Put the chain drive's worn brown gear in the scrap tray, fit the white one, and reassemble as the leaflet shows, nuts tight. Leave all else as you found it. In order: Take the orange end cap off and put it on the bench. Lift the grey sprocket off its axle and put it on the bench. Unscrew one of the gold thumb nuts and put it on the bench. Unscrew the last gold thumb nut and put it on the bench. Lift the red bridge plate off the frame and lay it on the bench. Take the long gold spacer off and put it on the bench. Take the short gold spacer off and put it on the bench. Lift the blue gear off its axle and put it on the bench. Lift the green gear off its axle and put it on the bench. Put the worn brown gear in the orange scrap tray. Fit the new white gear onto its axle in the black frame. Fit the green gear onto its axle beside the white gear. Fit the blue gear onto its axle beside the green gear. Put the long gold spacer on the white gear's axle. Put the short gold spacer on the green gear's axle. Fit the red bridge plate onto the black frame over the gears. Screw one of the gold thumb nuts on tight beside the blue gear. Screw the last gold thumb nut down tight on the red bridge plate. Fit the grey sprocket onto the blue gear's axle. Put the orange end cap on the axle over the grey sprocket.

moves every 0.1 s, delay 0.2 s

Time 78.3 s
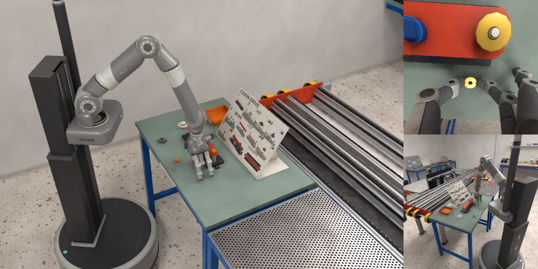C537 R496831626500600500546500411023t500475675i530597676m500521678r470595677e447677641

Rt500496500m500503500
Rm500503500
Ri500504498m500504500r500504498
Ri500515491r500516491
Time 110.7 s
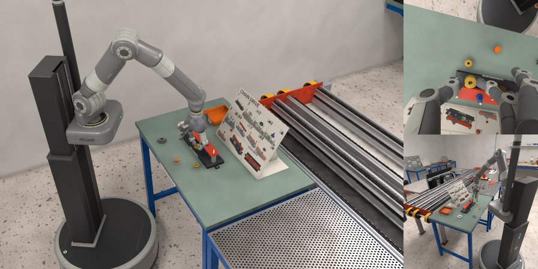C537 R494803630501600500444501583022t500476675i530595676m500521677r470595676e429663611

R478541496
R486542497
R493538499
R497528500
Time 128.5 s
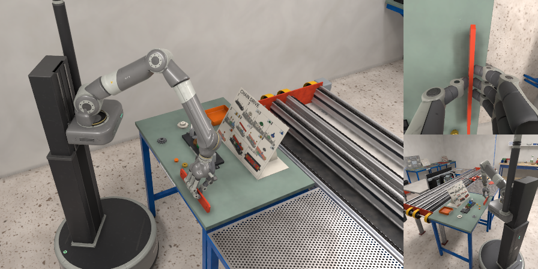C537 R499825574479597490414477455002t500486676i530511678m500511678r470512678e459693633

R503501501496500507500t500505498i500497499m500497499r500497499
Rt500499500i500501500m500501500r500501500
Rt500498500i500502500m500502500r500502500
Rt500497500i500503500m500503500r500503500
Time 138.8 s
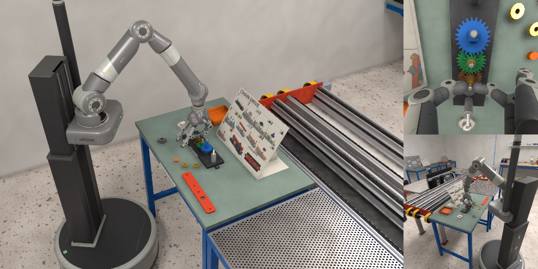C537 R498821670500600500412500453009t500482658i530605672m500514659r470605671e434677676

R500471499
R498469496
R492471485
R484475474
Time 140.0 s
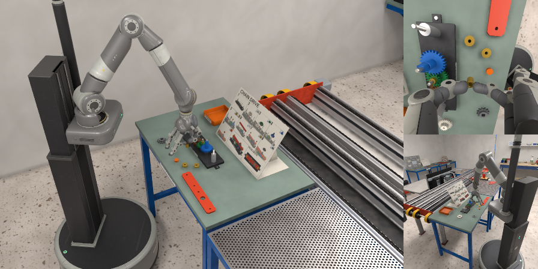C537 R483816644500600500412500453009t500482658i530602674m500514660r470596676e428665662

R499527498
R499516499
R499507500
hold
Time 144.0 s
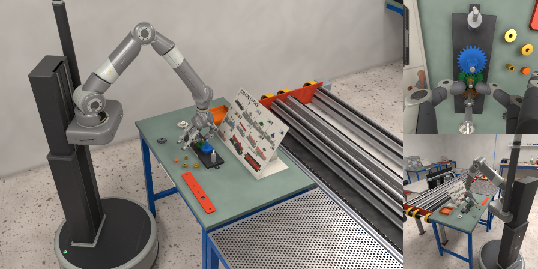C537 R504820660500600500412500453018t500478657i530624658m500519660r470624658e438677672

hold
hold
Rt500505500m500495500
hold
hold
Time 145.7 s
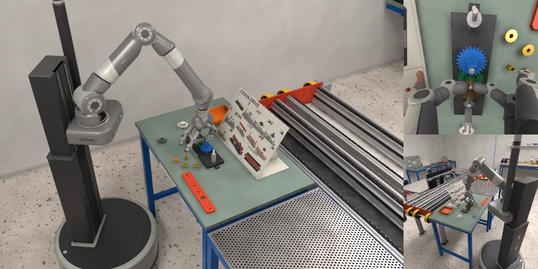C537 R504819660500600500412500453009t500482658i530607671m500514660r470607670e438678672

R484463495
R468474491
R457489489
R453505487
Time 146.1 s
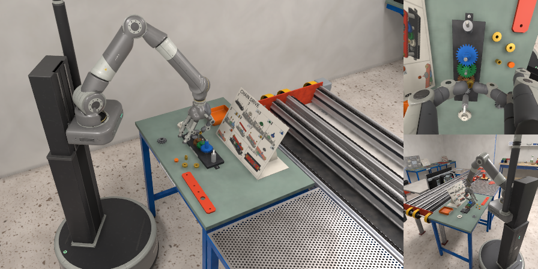C537 R499804658501600500412501453009t500482658i530602674m500514660r470599675e429669670

R455517487
R457525488
R461531490
R467537491
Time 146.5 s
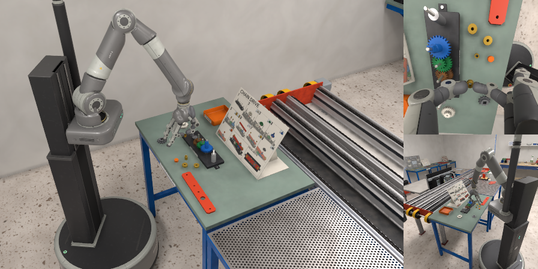C537 R479807653501600500412501453009t500482658i530602674m500514660r470598676e419660665

R475541493e528514491
R484543495
R491536497
R496525499
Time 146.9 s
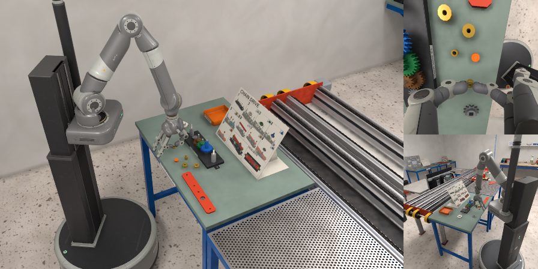C537 R466824650500600500412500453008t500482658i530602674m500514660r470598676e426663662

R499513500
R500505500
Rt500505497i500506496r500500499
hold
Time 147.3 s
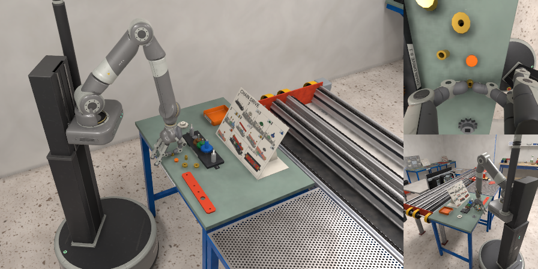C537 R464834649500600500412500453008t500482658i530602674m500513659r470598676e437670659

Rm500493497r500499500
Rt500503499i500503498m500496499
Rt500499500i500499500m500499500r500500501
Rt500498500m500502500
Rt500497500m500503500
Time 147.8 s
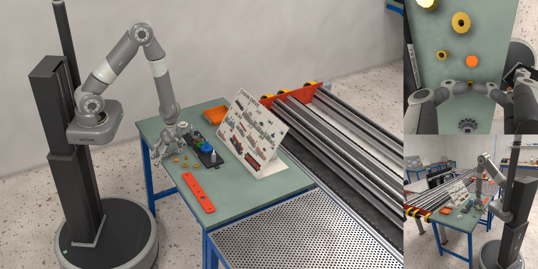C537 R464834649500600500412500453008t500482658i530602674m500513660r470597675e437670658

Rt500496500i500507496m500506500r500503498
Ri500512493r500513492
Ri500517489r500515491
Ri500519486m500502500r500516489
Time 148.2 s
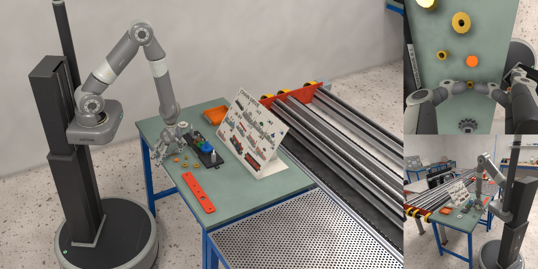C537 R464834649500600500412500453014t500479658i530598676m500517660r470599675e437670658

R501493500i500513490r500514489
R504481500i500510492r500512491
R513471500t500496500i500507495m500504500r500508493
R525467501i500507494r500504496
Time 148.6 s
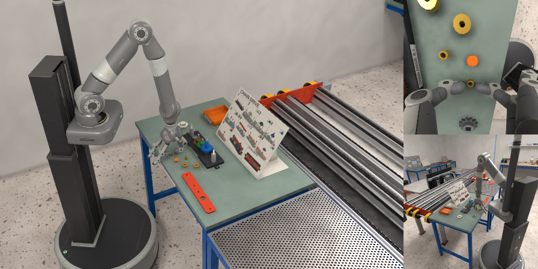C537 R465832649500600500412500453018t500478658i530613667m500519660r470618662e436670659

R536469501i500505496
R542473500i500507494r500502499
R545477500i500506495r500501500
R547481500
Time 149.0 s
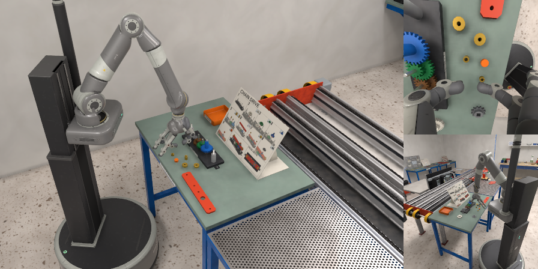C537 R477818649500600500412500453025t500475658i530619662m500523660r470624657e427665664

R549484500i500502498r500499501
R548486500e517513499
R542490500
R531498500i500503498
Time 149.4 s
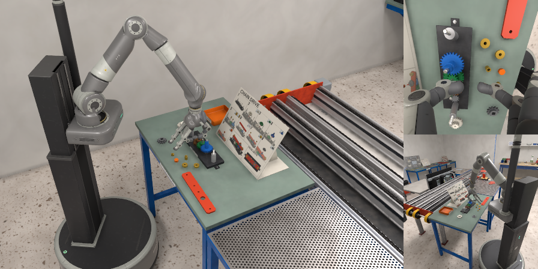C537 R497810650500600500412500453026t500474658i530624658m500523660r470625657e431668666

R518503501
R507502501i500502498
hold
hold
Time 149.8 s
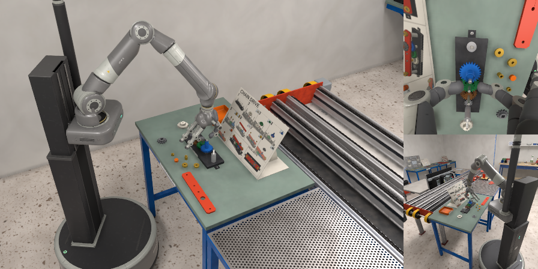C537 R509809650499600500412499453026t500474658i530624657m500523660r470625657e437674666

hold
R500505500
R500510500
R500513500
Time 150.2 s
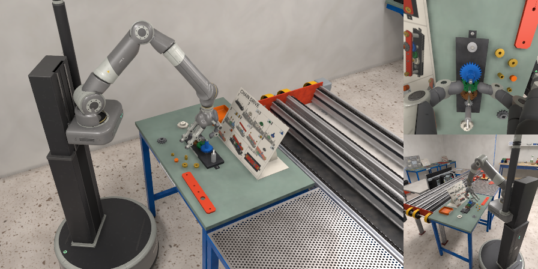C537 R509809650500600500412500453026t500474658i530625657m500523660r470625657e437674666

R500513500
R500511499
R500509499
R500506500
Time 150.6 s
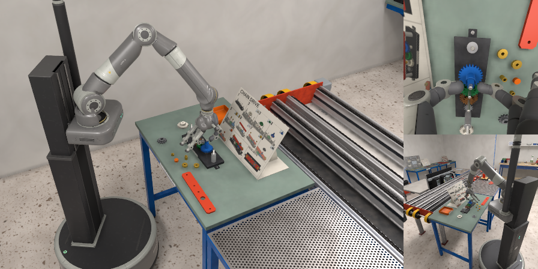C537 R509815650500600500412500453026t500474658i530625657m500523660r470625657e440676667

hold
hold
Rt500504500m500496500
Rt500505500m500495500
hold
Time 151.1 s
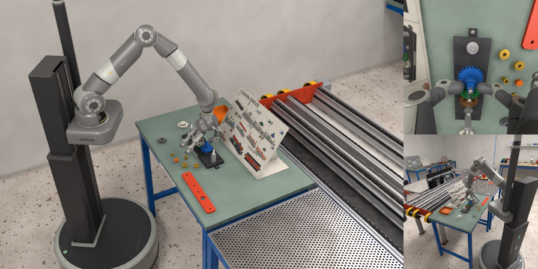C537 R509817650500600500412500453026t500474658i530625657m500523660r470625657e441678667

Rt500504500m500495500
Rt500503500m500495500
Rt500503500m500495500
Rt500499499m500498499
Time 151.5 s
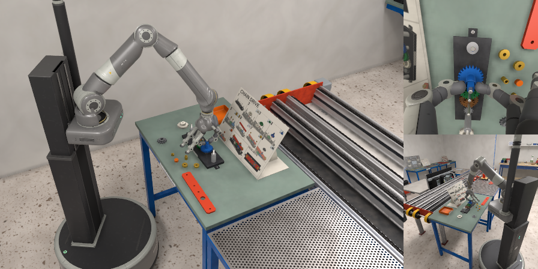C537 R509817650500600500412500453016t500479658i530625657m500518660r470625657e441678667

Rt500502498i500496503m500495497r500498502
Rt500504497i500493506m500491495r500493506
R500500500t500505497i500493506m500491494r500491508
Rt500506497i500492506m500489494r500491507
Ri500492506r500492506
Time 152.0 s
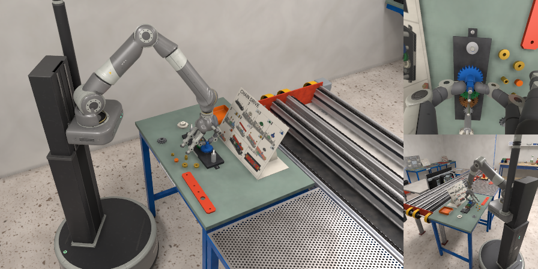C537 R509817650500600500412500453015t500479658i530620661m500517660r470621660e441678667

Ri500492506r500493505
Ri500492505r500497502
Ri500492505
R500498500i500492505r500501499
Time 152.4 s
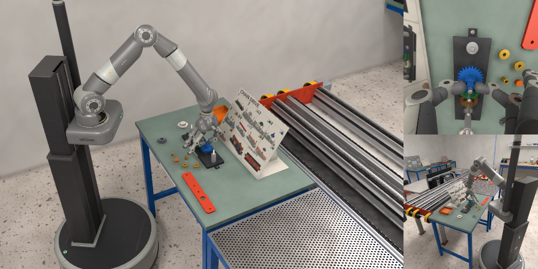C537 R509817650500600500412500453015t500479658i530611668m500517660r470608670e441678667

R500489500i500492505
R500478500
R500471500
R500468500
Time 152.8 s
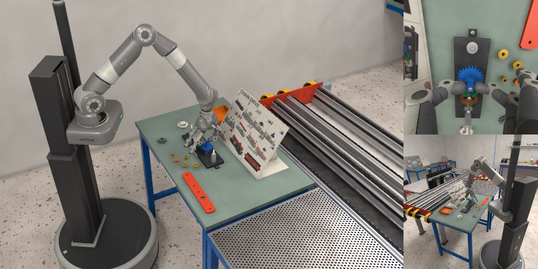C537 R509813650500600500412500453015t500479658i530601674m500517660r470603673e440677667

R501466499
R503464496
R511466487
R521473476
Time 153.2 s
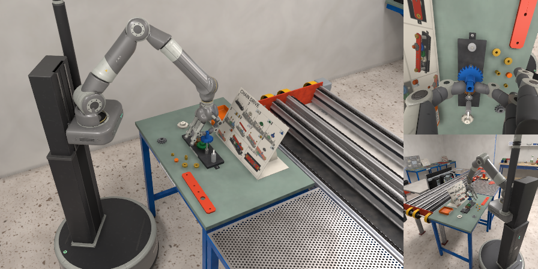C537 R509799649500600500412500453015t500479658i530599675m500517660r470603674e433670665

R528491467
R530507464
R530518464
R529524466
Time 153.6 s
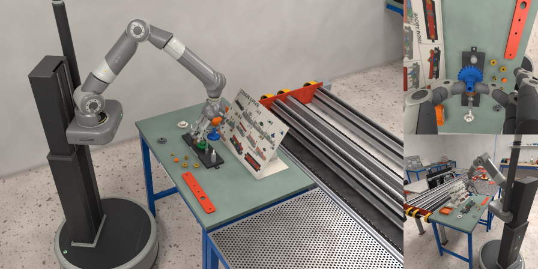C537 R519791638500600500412500453015t500479658i530599675m500517660r470603674e435670661

R527529468
R525532471
R522537475
R518541478
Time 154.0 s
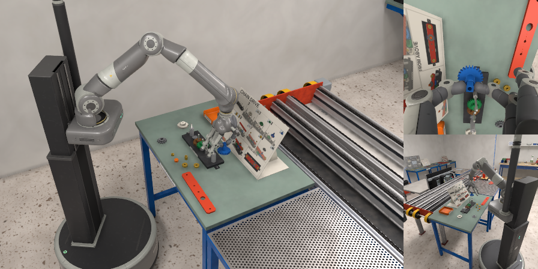C537 R531802624499600500412499453015t500479658i530599675m500517660r470603674e449682654

R512543485
R507541492
R504531497
R501519499
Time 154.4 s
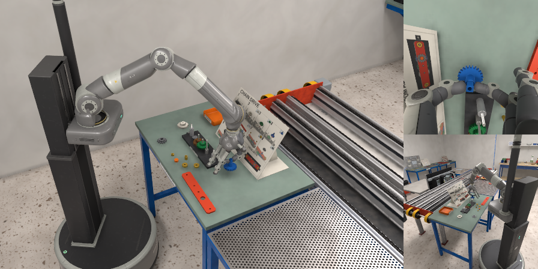C537 R538820615499600500412499453015t500479658i530599675m500517660r470603674e460697647

R500508500
R499502501
hold
hold
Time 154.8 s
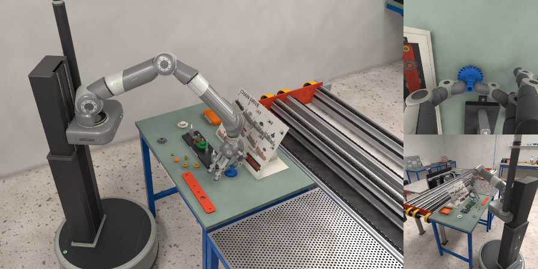C537 R539827615500600500412500453015t500479658i530599675m500517660r470603674e463703646

R500500500t500505498m500492496r500504498
Rt500502500m500497499r500502499
Rt500499500m500501500r500499500
Rt500497500m500502500r500498501
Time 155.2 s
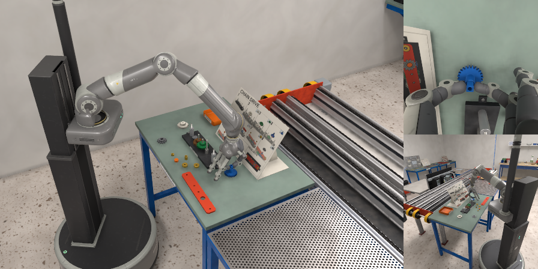C537 R538827615500600500412500453015t500479658i530599675m500517660r470604673e463702646

Rt500496500m500504500
Rt500495500i500507496m500507500r500505497
Rt500497500i500514491m500505500r500514491
Ri500519487
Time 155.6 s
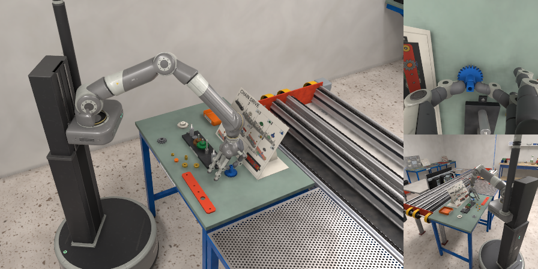C537 R538827615500600500412500453020t500476658i530599675m500519661r470603673e463702646

Rr500511492
Ri500512491r500509492
R500498500i500508494r500509493
R500489500
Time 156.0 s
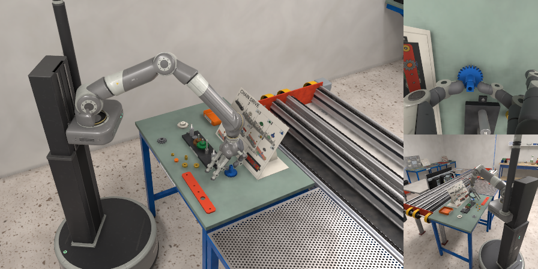C537 R538827615500600500412500453026t500474658i530618663m500523661r470617664e463702646

R499478502t500497500i500502498m500504499
R492470510500501500500t500495500m500505499r500502498
R484469520500502500500i500502498
R477473529500504500500i500503497
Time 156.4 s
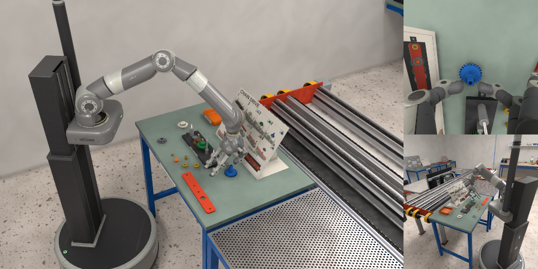C537 R538821616500600500412500453029t500473658i530623659m500525660r470624658e462699647

R473479534500507501500
R472485537500507501500
R471488538500507501500
R470491538500508501500
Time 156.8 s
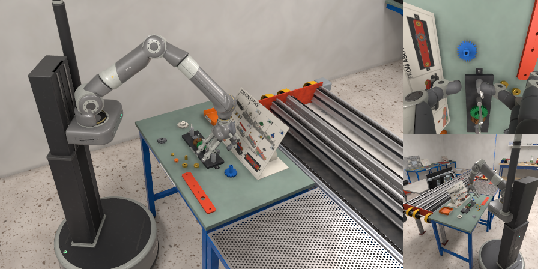C537 R528810629501600500408501461036t500469658i530622659m500528660r470625657e452686656

R470494538500508501500
R470499539500508501500e477486520
R471505538500508501500e480491519
R474516533500505501500e488499518
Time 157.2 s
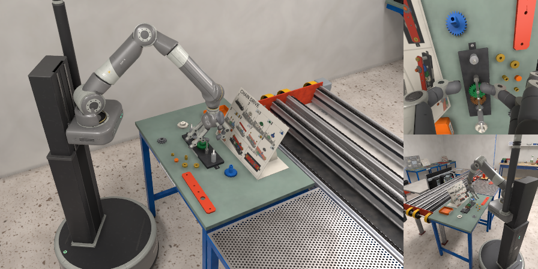C537 R515806646501600500404501472036t500469658i530622659m500528660r470625657e441677666

R479526526
R488528516
R495523507
R498513501
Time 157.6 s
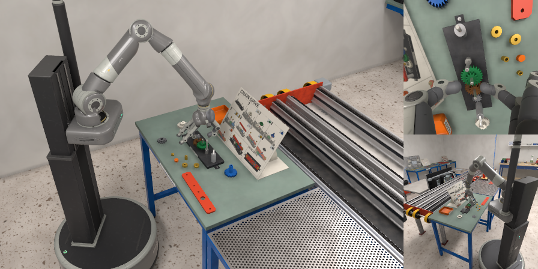C537 R504814659500600500402500478036t500469658i530622659m500528660r470625657e435676674

hold
hold
hold
R500505500
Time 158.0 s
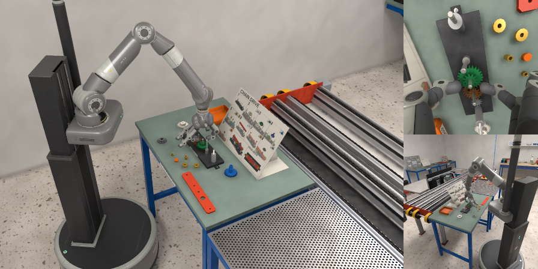C537 R504819660500600500403500478036t500469658i530622659m500528660r470625657e437679675

R500509500
R501510500
R500509500
R500506499
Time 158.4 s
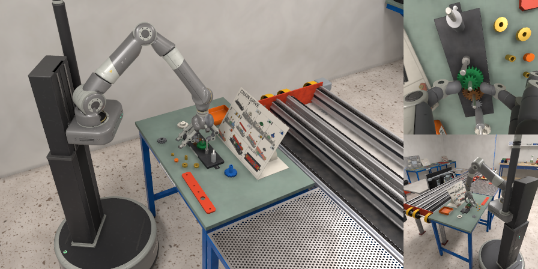C537 R504822660500600500403500478036t500469658i530622659m500528660r470625657e438680676

R500502499
hold
Rt500506500i500502498m500496500
Rt500507500m500495500
Rt500506500
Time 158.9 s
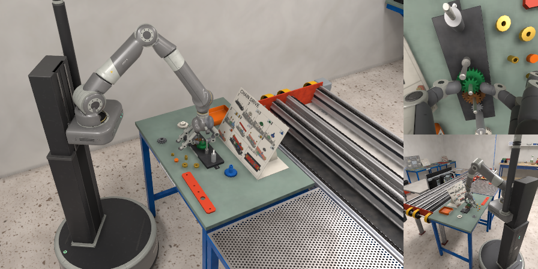C537 R504824660500600500403500478036t500469658i530622659m500528660r470625657e439682676

Ri500503497m500495500
Rt500498500m500495500
Rt500499499m500498499r500499501
Rt500502498i500501499m500495497r500496504
Rt500505497i500497503m500492496r500493506
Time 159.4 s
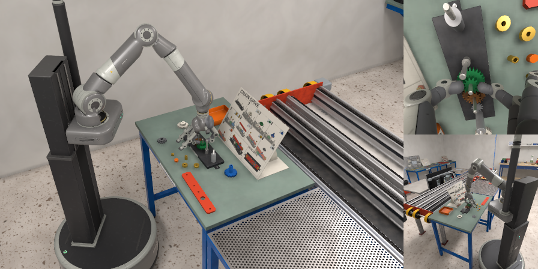C537 R504824660500600500403500478026t500473658i530621660m500523660r470625657e439681676

Ri500493505r500493506
Rt500506497i500492506m500490496r500492506
Ri500492506r500492506
Ri500492505r500492506
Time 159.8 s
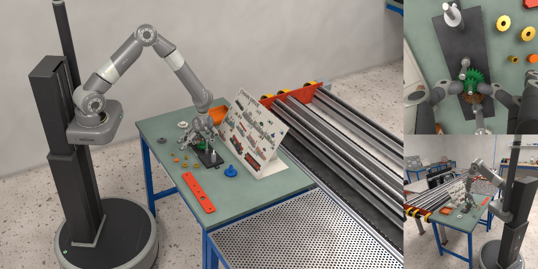C537 R504824660500600500403500478026t500473658i530615665m500523660r470618662e439681676

Rr500492505
R500498500r500492505
R500487500i500494503r500492505
R500476500i500493504r500492505
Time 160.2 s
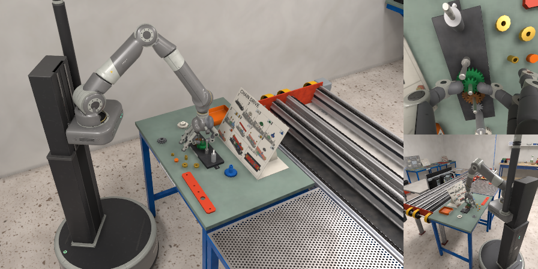C537 R504824660500600500403500478026t500473658i530606671m500523660r470608669e439681676

R500469500
R499466501i500494503
R494459501
R486456502
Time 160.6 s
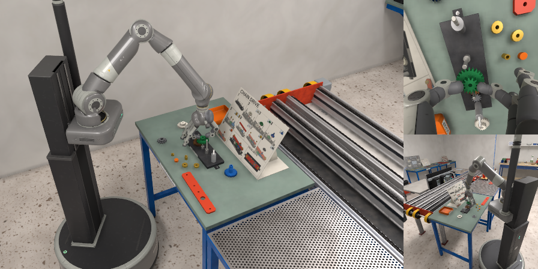C537 R504813660500600500403500478026t500473658i530600674m500523660r470600675e435677675

R471465504
R458480506i500498501
R451497508
R450511508
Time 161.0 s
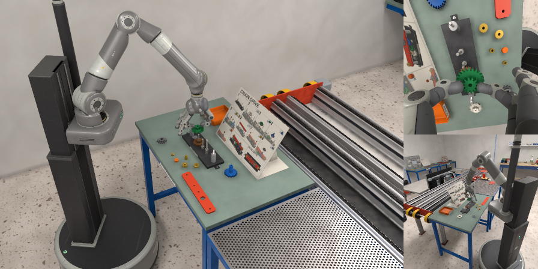C537 R495797661501600501403501478026t500473658i530596676m500523660r470599675e422665673

R454523507
R459531506
R467540505
R475546503
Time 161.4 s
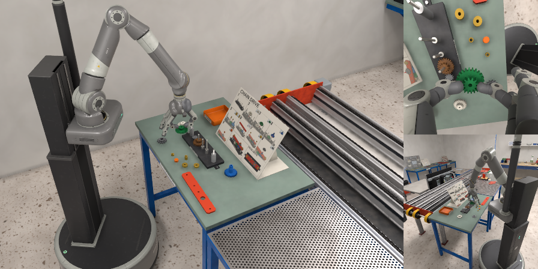C537 R474803665501600500403501478026t500473658i530595677m500523660r470599675e410659671

R485547502e531519506
R491544501e534521501
R496532500e528517499
R499520500e519511497
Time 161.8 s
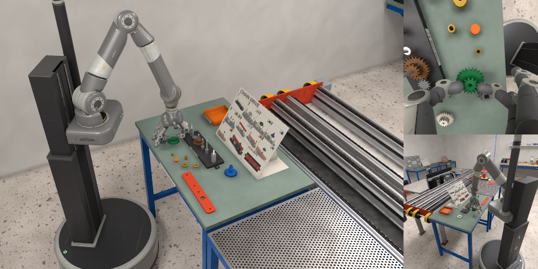C537 R464823666500600500403500478026t500473658i530595677m500523660r470599675e419665675

R500509500
hold
hold
hold
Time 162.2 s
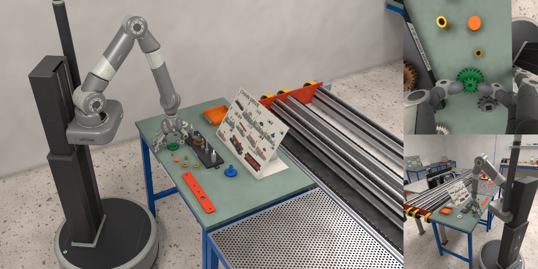C537 R464831666500600500403500478026t500473658i530595677m500523660r470599675e428671675

Rt500503499m500495498
Rt500499500m500499500
Rt500498500m500502500
Rt500497500m500503500
Rt500495500i500504498m500506500r500503498
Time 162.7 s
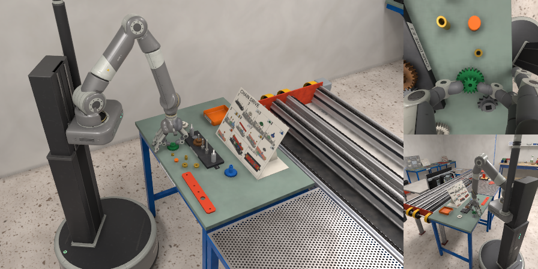C537 R464831666500600500403500478026t500473658i530595677m500522660r470599675e428670675

Rt500497500i500516491r500514491
Ri500518489r500515490
Ri500518489r500516489
Ri500515489r500514490
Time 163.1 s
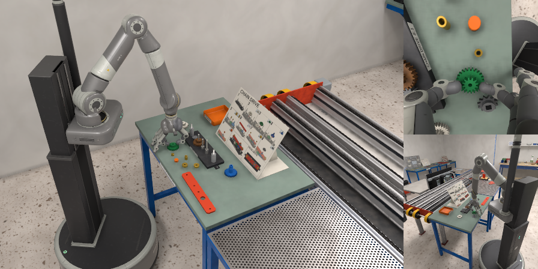C537 R464831666500600500403500478035t500469658i530604672m500528660r470606671e428670675

Ri500511491r500510492
R500494500i500506495r500506495
R501483500i500503497
R504471501r500502498
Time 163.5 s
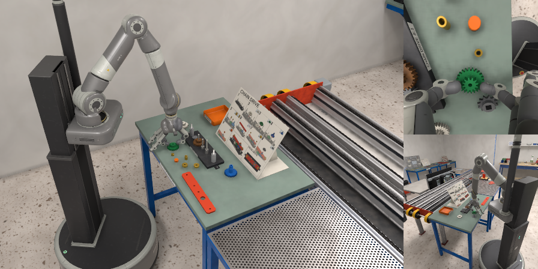C537 R464831666500600500403500478036t500469658i530619662m500528660r470622659e428670675

R509462501i500505496r500501499
R518461502i500503497
R528465503i500506494
R536473504
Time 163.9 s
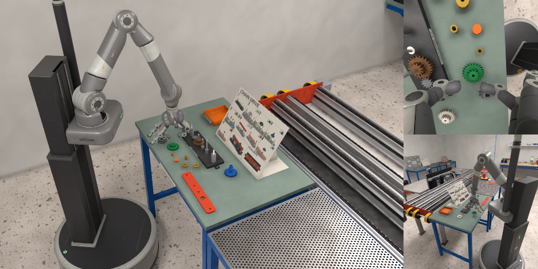C537 R467817666500600501403501478036t500469658i530619662m500528660r470624657e418664675

R542481504i500503497
R545492504
R545504505i500506495
R538517505
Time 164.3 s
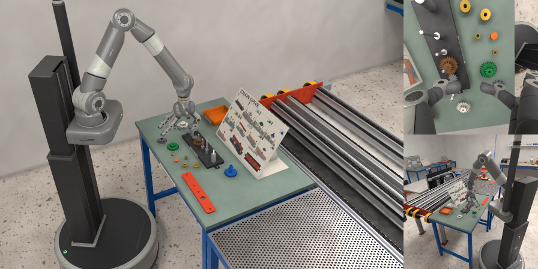C537 R483806668500600500403500478036t500469658i530618663m500528660r470624657e416663676

R527530503
R516534501
R507529500
R501518500
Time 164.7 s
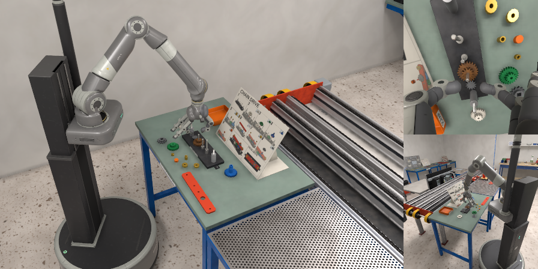C537 R497816670499600500403499478036t500469658i530624658m500528660r470624657e428674680

hold
R499501500
hold
hold
